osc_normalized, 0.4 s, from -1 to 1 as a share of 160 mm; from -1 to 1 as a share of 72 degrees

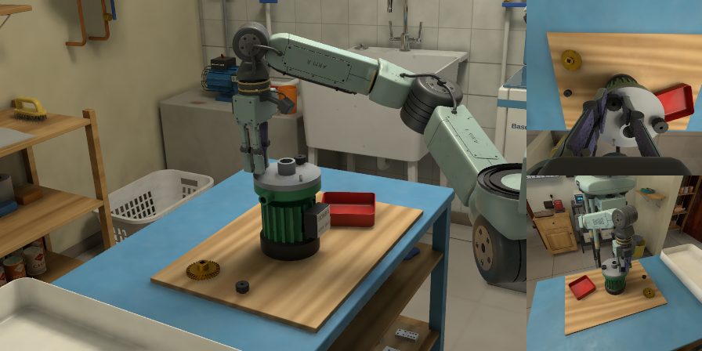R 746 -182 210, 0 0 -100, -11 -99 0, 24. Base. Camera 170 943 676, 42 -83 -37, -90 -43 -6

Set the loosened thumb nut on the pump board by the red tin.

[0.003, -0.004, 0.028, 0.000, 0.000, 0.021, 0.68, 0.000, 0.000, 0.000]
